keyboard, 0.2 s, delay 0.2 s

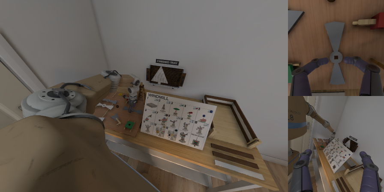R 445 265 -33, -63 7 77, 73 -30 62, 126, tips 0 -74 146, 0 74 147. L -107 649 565, -12 99 3, 31 0 95, 35, tips 0 26 130, 0 -26 131. Base. Head 48 41. Camera 671, 0 66 75, 100 0 0

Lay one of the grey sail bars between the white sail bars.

L> x12 thumb 0 -1 0 index 0 3 0
